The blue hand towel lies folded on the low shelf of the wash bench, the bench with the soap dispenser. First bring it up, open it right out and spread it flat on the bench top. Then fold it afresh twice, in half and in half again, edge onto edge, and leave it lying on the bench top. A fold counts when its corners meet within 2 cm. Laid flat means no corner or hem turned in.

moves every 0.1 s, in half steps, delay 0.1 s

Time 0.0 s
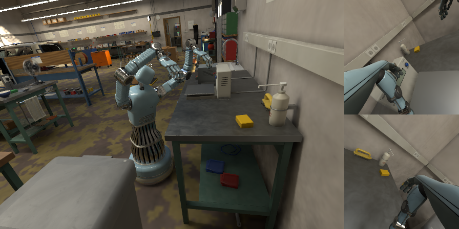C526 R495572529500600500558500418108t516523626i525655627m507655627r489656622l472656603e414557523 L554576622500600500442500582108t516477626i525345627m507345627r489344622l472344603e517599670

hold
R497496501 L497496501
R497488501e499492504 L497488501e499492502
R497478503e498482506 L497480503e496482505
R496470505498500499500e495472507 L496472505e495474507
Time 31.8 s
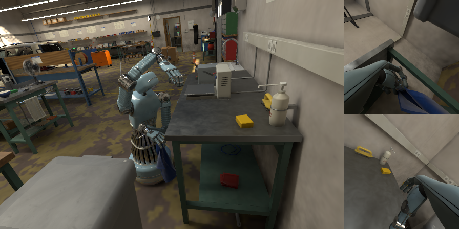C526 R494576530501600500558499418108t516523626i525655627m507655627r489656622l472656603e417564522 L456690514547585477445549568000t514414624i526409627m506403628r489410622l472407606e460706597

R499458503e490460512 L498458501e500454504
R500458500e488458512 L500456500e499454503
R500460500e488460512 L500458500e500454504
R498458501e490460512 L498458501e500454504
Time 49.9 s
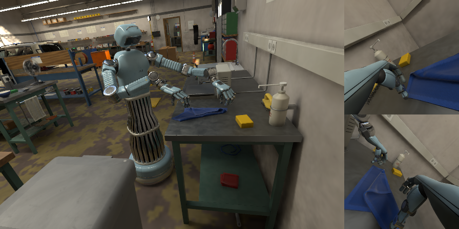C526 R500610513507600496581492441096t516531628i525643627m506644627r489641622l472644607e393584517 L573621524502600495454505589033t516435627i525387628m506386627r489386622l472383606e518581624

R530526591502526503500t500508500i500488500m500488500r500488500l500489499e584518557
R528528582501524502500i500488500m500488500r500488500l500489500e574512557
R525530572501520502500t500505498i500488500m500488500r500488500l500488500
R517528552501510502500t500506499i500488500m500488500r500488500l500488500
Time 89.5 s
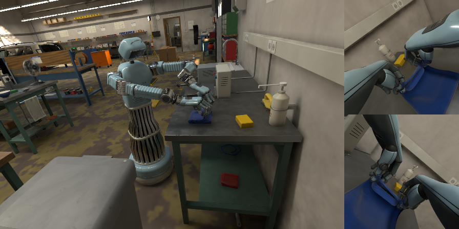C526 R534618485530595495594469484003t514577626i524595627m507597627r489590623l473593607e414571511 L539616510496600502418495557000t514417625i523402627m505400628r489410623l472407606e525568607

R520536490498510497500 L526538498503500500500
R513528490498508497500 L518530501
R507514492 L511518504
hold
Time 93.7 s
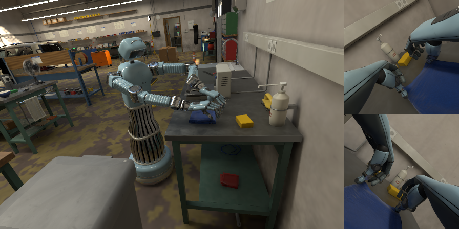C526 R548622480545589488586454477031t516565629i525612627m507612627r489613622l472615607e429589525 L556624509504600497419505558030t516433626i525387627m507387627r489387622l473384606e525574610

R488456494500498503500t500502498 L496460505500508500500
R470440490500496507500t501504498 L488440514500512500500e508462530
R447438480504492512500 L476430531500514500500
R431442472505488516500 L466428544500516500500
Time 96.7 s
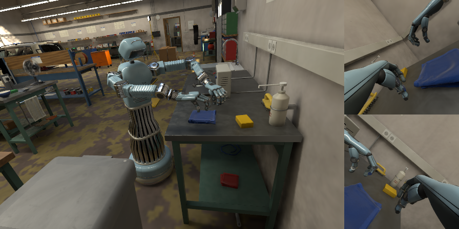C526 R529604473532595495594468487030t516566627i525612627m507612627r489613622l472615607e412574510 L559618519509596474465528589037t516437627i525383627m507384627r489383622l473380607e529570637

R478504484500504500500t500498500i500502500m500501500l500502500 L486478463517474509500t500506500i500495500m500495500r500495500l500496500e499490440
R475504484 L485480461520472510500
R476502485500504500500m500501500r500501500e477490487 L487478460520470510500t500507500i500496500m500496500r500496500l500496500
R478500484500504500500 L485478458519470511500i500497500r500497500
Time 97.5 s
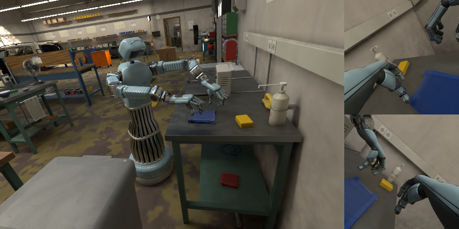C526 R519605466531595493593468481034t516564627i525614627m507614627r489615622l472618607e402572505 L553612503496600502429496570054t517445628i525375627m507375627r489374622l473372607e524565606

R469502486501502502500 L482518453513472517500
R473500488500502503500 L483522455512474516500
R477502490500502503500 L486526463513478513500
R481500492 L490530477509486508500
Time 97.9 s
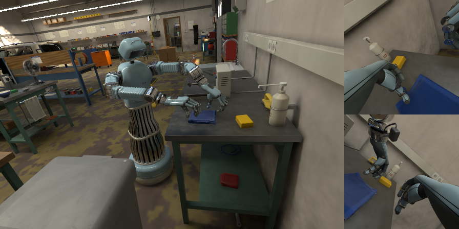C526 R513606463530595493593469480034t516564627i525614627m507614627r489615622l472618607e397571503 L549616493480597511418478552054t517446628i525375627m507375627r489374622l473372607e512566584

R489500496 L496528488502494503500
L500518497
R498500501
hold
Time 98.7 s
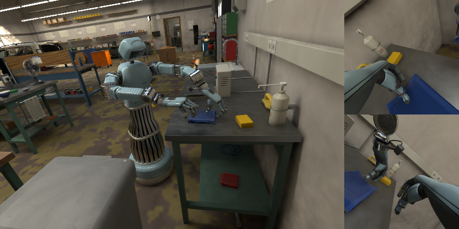C526 R510606461529595493593470479034t516564627i525614627m507614627r489615622l472618607e394571503 L547622490475596513416472546054t517446628i525375627m507375627r489374622l473372607e504569575

L514502560504492505500t500505500i500496500m500496500r500496500l500496500
L520506575503492508500t500503500e557494567
L519510574502492506500
L512514559
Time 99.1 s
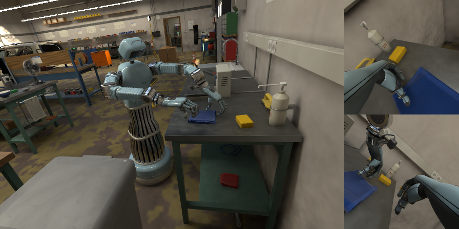C526 R510606462529595493593470479034t516564627i525614627m507614627r489615622l472618607e395571503 L550623503471595513414469540063t516451628i525371627m507371627r489370622l472367606e516568589

L506518541502498503500
L495514524
L487508513
L479500506500500500500
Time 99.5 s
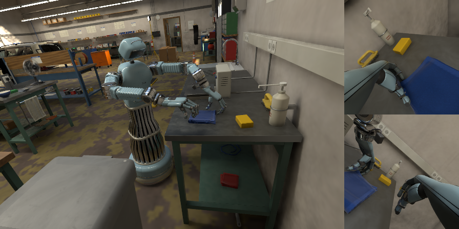C526 R510606462529595493593470479034t516564627i525614627m507614627r489615622l472618607e395571503 L551626510470594513414467538064t516451628i525371627m507371627r489370622l472367606e519569594

L473498501
L475500487
L481500472
L485498464
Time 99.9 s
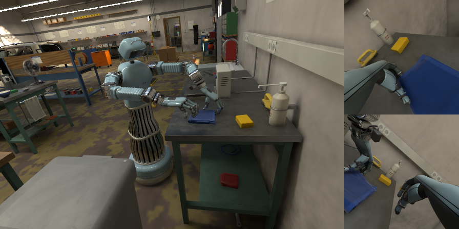C526 R510606462529595493593470479034t516564627i525614627m507614627r489615622l472618607e394571503 L546626510470595513414467538064t516451628i525371627m507371627r489370622l472367606e519569595

L486498463
L488500464
L488500464
L485498464
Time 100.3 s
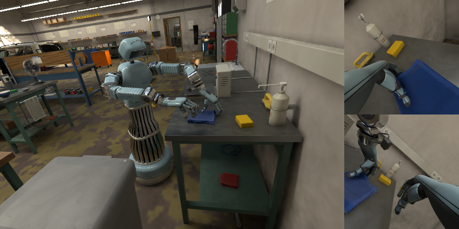C526 R510606461529595493593470479034t516564627i525614627m507614627r489615622l472618607e395571503 L543626501470594514414467538064t516451628i525371627m507371627r489370622l472367606e514570586

R498498501 L486498465
L489498473
L491496479
L494490489
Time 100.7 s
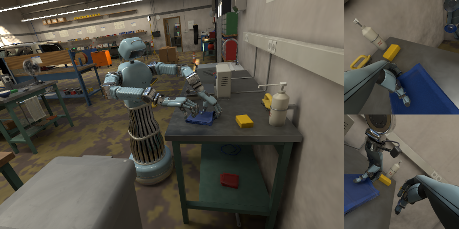C526 R510606461529595493593470479034t516564627i525614627m507614627r489615622l472618607e394571503 L540626494470594514414467538064t516451628i525371627m507371627r489370622l472367606e506570577

L496486498
L495486504
L491486505
L485490507
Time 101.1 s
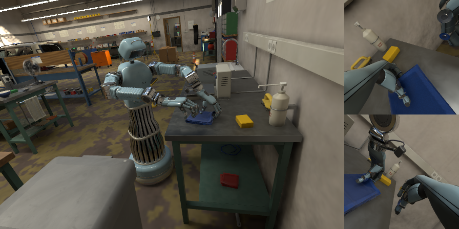C526 R510606462529595493593470479034t516564627i525614627m507614627r489615622l472618607e394571503 L539624493470594513414467538064t516451628i525371627m507371627r489370622l472367606e506569577

L483494508
L489496506
L497498502
hold
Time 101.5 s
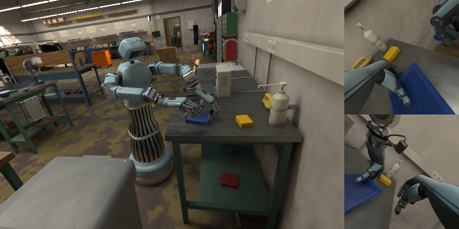C526 R510606462529595493593470479034t516564627i525614627m507614627r489615622l472618607e394571503 L536622494470595513414467538064t516451628i525371627m507371627r489370622l472367606e508568579

hold
hold
L500500500t500495500i500505500m500505500r500505500l500505500
L502500499
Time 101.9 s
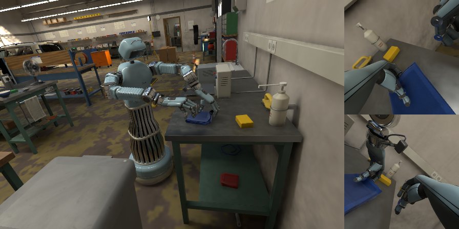C526 R510606462529595493593470479034t516564627i525614627m507614627r489615622l472618607e394571503 L536622494470594513414467538064t516451628i525371627m507371627r489370622l472367606e508568579

L503500498t500495500i500505500m500505500r500505500l500504500
L504500499t500495500i500505500m500505501r500505500l500505500
L504502499t500495499i500505500m500505500r500505500
L504502499i500505500m500505500r500505500l500505500
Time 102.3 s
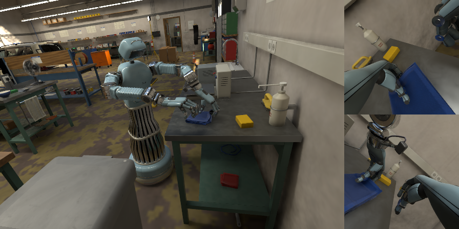C526 R510606461529595493593470479034t516564627i525614627m507614627r489615622l472618607e394571503 L537623494470594513414467538052t516445628i525377627m507377627r489376622l473373606e507568578

L503502498t500495499i500505500m500505500r500505500l500505500
L505500496t500495499i500505500m500505500r500505500l500505500
L506500498t500495499i500505500m500505500r500505500l500505500
L504500499t500495499i500505500m500505500r500505500l500505500
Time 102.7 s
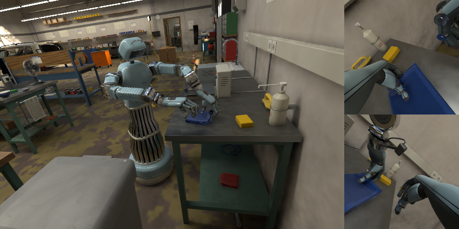C526 R510606461529595493593470479034t516564627i525614627m507614627r489615622l472618607e394571503 L538623493470594513414467538037t516437627i525384627m507384627r489383622l473380606e506569577

L504502499t499495502i500505500m500505500r500505500l500505500
L504502499t500495500i500505500m500505500r500505500l500505500
L504502499t500494499i500505500m500505500r500505500l500505500
L506500498i500505500m500505500r500505500l500505500
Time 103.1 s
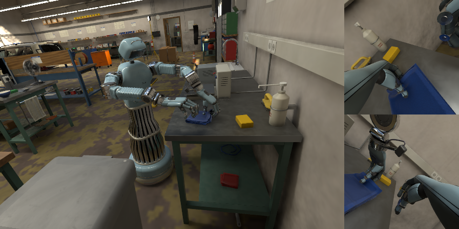C526 R510606461529595493593470479034t516564627i525614627m507614627r489615622l472618607e394571503 L539624493470594513414467538023t516430628i525391627m507391627r489390622l472387606e506569576

L505500496i500505500m500505500r500505500l500505500
L503500498i500505500m500505500r500505500l500505500
L504502499i500505500m500505500r500505500l500505500
L506502501i500505500m500505500r500505500l500505500
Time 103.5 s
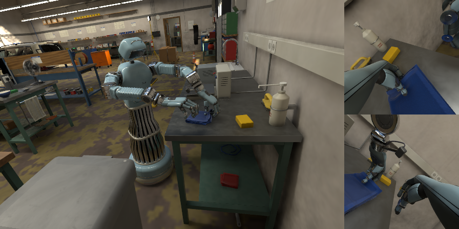C526 R510606461529595493593470479034t516564627i525614627m507614627r489615622l472618607e394571503 L540624492470594513414467538012t517425627i525396627m507396627r489396622l472393606e505569575

L504500499t500496500i500505500m500505500r500505500l500505500
L503500498i500505500m500505500r500505500l500505500
L503500498t500497500i500505500m500505500r500505500l500505500
L500498500t500500499i500506500m500506500r500505500l500505500
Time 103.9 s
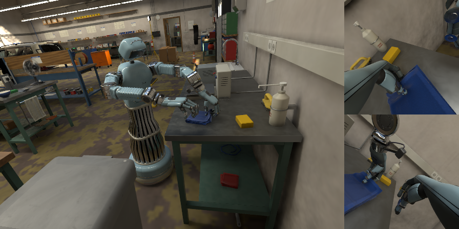C526 R510606462529595493593470479034t516564627i525614627m507614627r489615622l472618607e394571503 L541624492470594513414467538005t516423627i525402627m507402627r489402622l472399606e504570575

L489482506t500497499i500506500m500506500r500505500l500505500
L475466514500502500500t500497499i499506499m500507499r500505500l500505500e525476526
L465454520t500493498i499504498m499503498
L460448523500502500500t501483494i497509496m499506497
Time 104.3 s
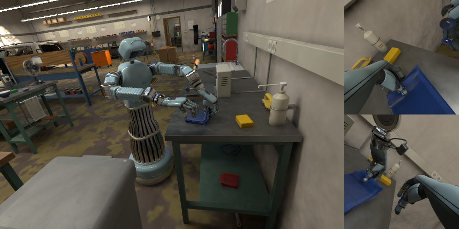C526 R510606462529595493593470479034t516564627i525614627m507614627r489615622l472618607e394571503 L538620493470595513414467539003t516425627i526407628m507406629r489409622l472406606e508566579

L453448524t502475490i496513494m499509495
L450452526501504502500t503474489i496515494
L446458529
L444462528501504502500
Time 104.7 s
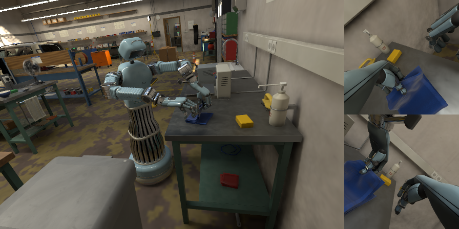C526 R510606462529595493593470479034t516564627i525614627m507614627r489615622l472618607e394571503 L530610498471595513414468541000t516422625i524406628m507405628r489410622l472407606e511561584

L450466526501504502500t503476491
L459472522501504502500
L477484513
hold
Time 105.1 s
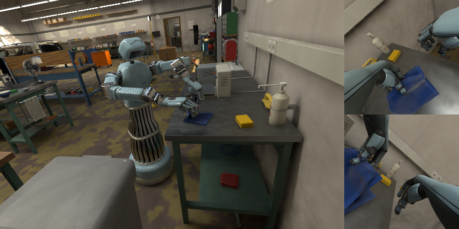C526 R510606462529595493593470479034t516564627i525614627m507614627r489615622l472618607e394571503 L519603503471595514415468543000t516422625i524406628m508404628r489410622l472407606e514558588

L498500501
hold
hold
hold
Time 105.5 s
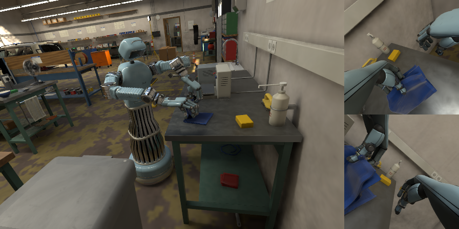C526 R510606462529595493593470479034t516564627i525614627m507614627r489615622l472618607e394571503 L518603504471595515416468543000t516422625i524406628m508405628r489410622l472407606e514558588

hold
L503516498e500502500
L509536495e502512499
L526546488e500520493
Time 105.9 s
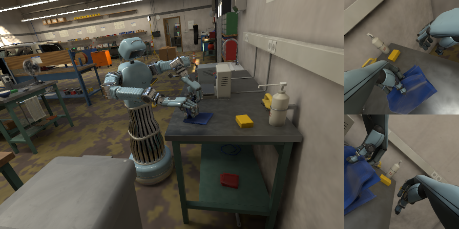C526 R510606462529595493593470479034t516564627i525614627m507614627r489615622l472618607e394571503 L518604503471595515416467543000t516422625i524406628m508405628r489410622l472407606e514558588

L543546480
L547544476
L546544477
L544542479
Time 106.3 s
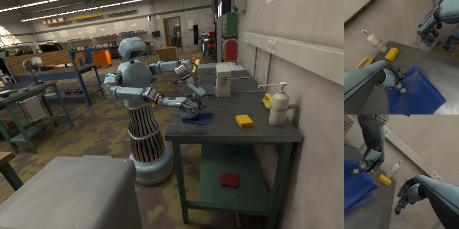C526 R510606462529595493593470479034t516564627i525614627m507614627r489615622l472618607e394571503 L527616499470594515416467543000t516422625i524406628m508405628r489410622l472407606e512564584

L540540480
L531532484
L521522489
L511512494
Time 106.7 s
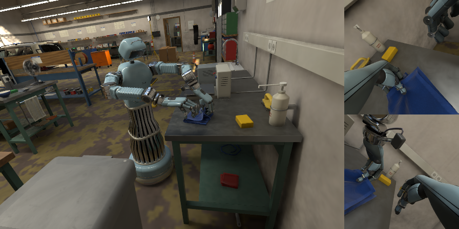C526 R510606461529595493593470479034t516564627i525614627m507614627r489615622l472618607e394571503 L535623495470594515416467543000t516422625i524406628m508405628r489410622l472407606e510568581

hold
hold
hold
R496494508503504498500t500496500i500503500m500504500r500503500l501503499 L491484505
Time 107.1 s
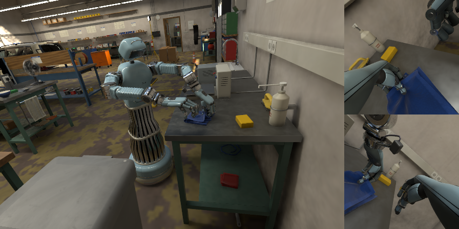C526 R510606462529595493593470479034t516564627i525614627m507614627r489615622l472618607e394571503 L536624494471594515416467543000t516422625i524406628m508405628r489410622l472407606e509569580

R493488518506506498500t500484501i500515500m500515500r500515500l501515499 L480466510
R488480527509508498500t500482501i500517500m500517500r500517500l501514500e478452497 L472450516
R486478528510508497500e477440500 L468446517
R488484530512508496500r500505500l500505500e482438503 L465446520
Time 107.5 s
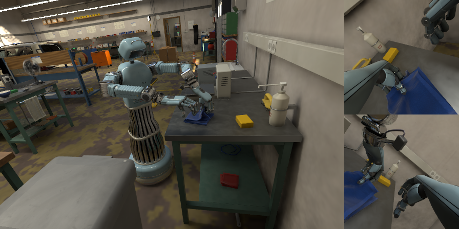C526 R509604465530595495592470474059t516552628i525627628m507627628r489628622l473630606e391566502 L532618496471595515416468543000t516422625i524406628m508405628r489410622l472407606e511566583

R490494530510508497500e496436508 L460452520
R494496528509508498500 L460456520
R496500531509504498500e526416528 L463464521e504488505
R494500525509504498500e535416536 L466468518e503476510
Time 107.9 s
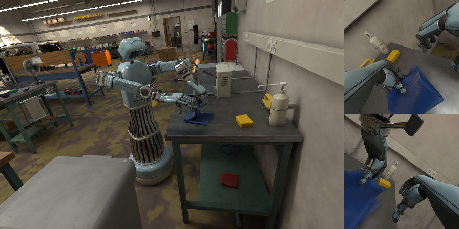C526 R507602472533594501589469466070t516546628i525632627m507632627r489633622l473635606e392546506 L523607501471595514416468543000t516422625i524406628m508405628r489410622l472407606e513560587

R492500519507506500500e532432536 L467472516
R490502510506506501500e521456527 L475478514
R494500502501504502500e511478514 L488486507
hold
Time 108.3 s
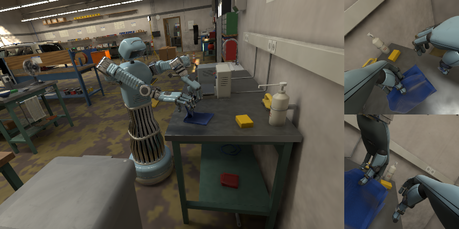C526 R506602475535594505587470462070t516546628i525632627m507632627r489633622l473635606e396536511 L518602504471595514416468543000t516422625i524406628m508405628r489410622l472407606e514556588

hold
R500500500500500500500
hold
hold
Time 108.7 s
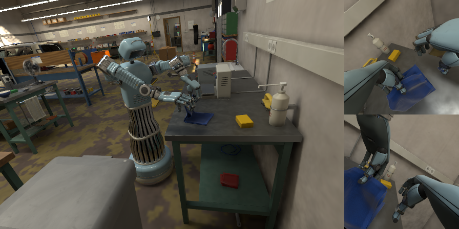C526 R506602475534594504587470461070t516546628i525632627m507632627r489633622l473635606e397535512 L517601504471595515416467543000t516422625i524406628m508405628r489410622l472407606e514556588

hold
hold
R501500502
hold
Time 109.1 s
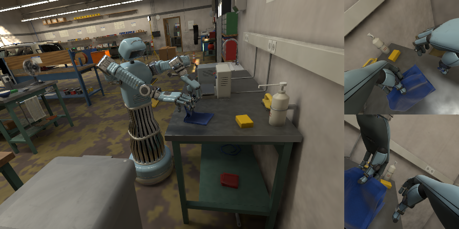C526 R506602475534594504587470461070t516546628i525632627m507632627r489633622l473635606e397535512 L517601504471595515416467543000t516422625i524406628m508405628r489410622l472407606e514556588

R500500503
hold
hold
R500502503t500499500i500502500m500502500r500501500l500502500
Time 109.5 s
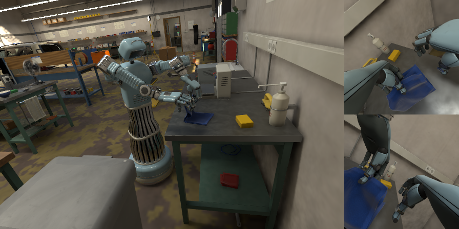C526 R506602475534594504587470461070t516546628i525632627m507632627r489633622l473635606e397535512 L517601504471595515416467543000t516422625i524406628m508405628r489410622l472407606e514556588

R500514510500500507500t500497500i500503500m500503500r500503500l500503500
R501526522503500513500i500503500
R506528531504500515500
R510524535504500512500
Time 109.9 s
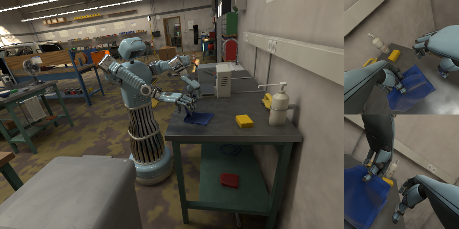C526 R506606478528596505589476461075t516543628i525634628m507634627r489635622l473638606e401533514 L517601504471595515416467543000t516422625i524406628m508405628r489410622l472407606e514556588

R515514539502500509500
R517506542501502504500
R518500539
R514500532
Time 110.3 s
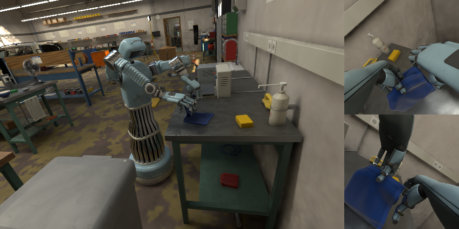C526 R509609487523597507589481459076t516543628i525635628m507635627r489636622l473638606e410528522 L517601504471595515416467543000t516422625i524406628m508405628r489410622l472407606e514556588

R508500517
hold
hold
hold
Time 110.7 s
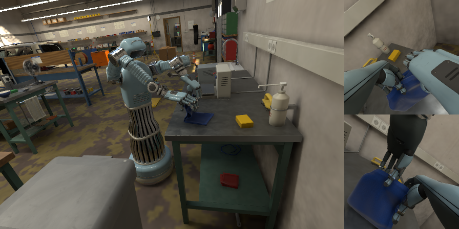C526 R511609490523597507589481459076t516543628i525635628m507635627r489636622l473638606e412527524 L517601504471595515416467543000t516422625i524406628m508405628r489410622l472407606e514556588

hold
hold
R498496501t500503500i500497500m500496500r500496500l500497500
R500494503t500504500i500495500m500495500r500495500l500495500
R500494503499502498500t500504500m500495500r500495500
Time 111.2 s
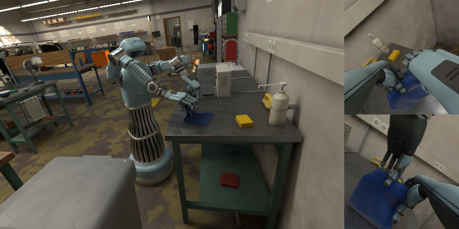C526 R511609490523597507589481459075t516543628i525634627m507634627r489635622l473637606e412527524 L517601504471595515416467543000t516422625i524406628m508405628r489410622l472407606e514556588

R498494504t500505500i500495500m500495500r500495500l500496500
R498494504t500505500i500495500m500495500r500495500l500496500
R498492501499500498500t500505500i500495500m500495500r500495500l500496500
R498492501t500505500i500495500m500495500r500495500l500495500
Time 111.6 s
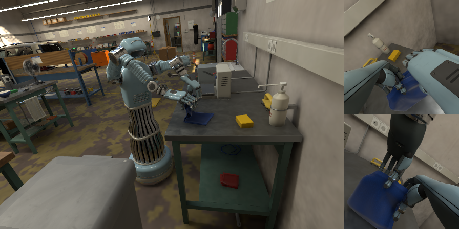C526 R510608491524597506589480459062t516549628i525627627m507627627r489628622l473631606e413525526 L517601504471595515416467543000t516422625i524406628m508405628r489410622l472407606e514556588

R500494503t500505500i500495500m500495500r500495500l500495500
R498494504t500505500i500495500m500495500r500495500l500495500
R497494502499500498500t500504500i500495500m500495500r500495500l500495500
R498492501t500504499i500495500m500495500r500495500l500495500
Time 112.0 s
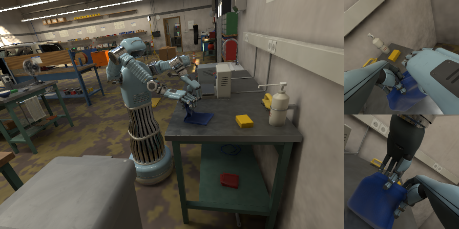C526 R510607491525597506589480459049t516555628i525621627m507621627r489621622l473625606e412524527 L517601504471595515416467543000t516422625i524406628m508405628r489410622l472407606e514556588

R500492503t500504499i500495500m500495500r500495500l500495500
R500492503500500497500t500504499i500495500m500495500r500495500l500495500
R498494501t500505499i500495500m500495500r500495500l500495500
R498494501t500505499i500495500m500495500r500495500l500495500e495498496
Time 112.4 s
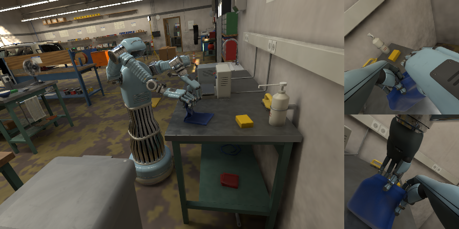C526 R510605491526596505588478459035t517562627i525614627m507613627r489614622l473617606e412523527 L517601504471595515416467543000t516422625i524406628m508405628r489410622l472407606e514556588

R498494501t500505499i500495500m500495500r500495500l500495500e494496499
R497494502499500498500t499505502i500495500m500495500r500495500l500495500e496496501
R497494502t499505500i500495500m500495500r500495500l500495500e496496501
R498492501499500498500t500505499i500495500m500495500r500495500l500495500e496496501
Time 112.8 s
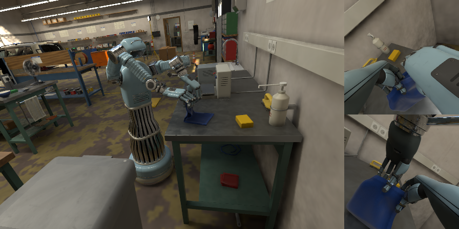C526 R510604492527596505588477459023t517569627i525609627m507608627r489609622l472612606e411523527 L517602504471595515416467543000t516422625i524406628m508405628r489410622l472407606e514556588

R498494501i500495500m500495500r500495500l500495500e497498500
R498494501i500495500m500495500r500495500l500495500e497498500
R498494501499500498500i500495500m500495500r500495500l500495500e496496501
R498496501t500500499i500495500m500495500r500495500l500495500e498498501
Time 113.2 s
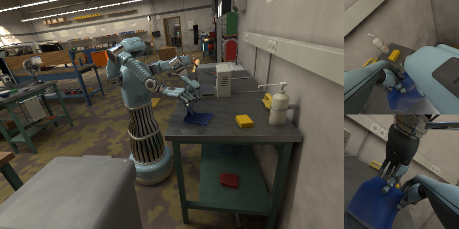C526 R510603492528596504588477459011t516574627i525602628m507602627r489602622l472605606e411522527 L517601504471595515416467543000t516422625i524406628m508405628r489410622l472407606e514556588

R498496501t500501500i500495500m500495500r500495500l500495500e498498501
Rt500505500i500495500m500495500r500495500l500495500e499500498
R498498501500502497500i500495500m500495500r500495500l500495500
Rt500505499i500495500m500494500r500495500l500495500
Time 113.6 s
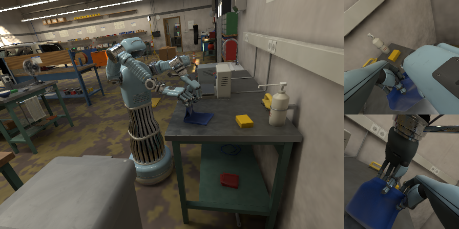C526 R510602492528596504588476459004t517575627i525596628m507596628r489596622l472599606e410522527 L517601504471595515416467543000t516422625i524406628m508405628r489410622l472407606e514556588

Rt500494501i500494499r500496500l500495500
Rt500508498i499496499m499497499
Rt501519494i498492497m499495497
Rt502528489i497488495m499492496
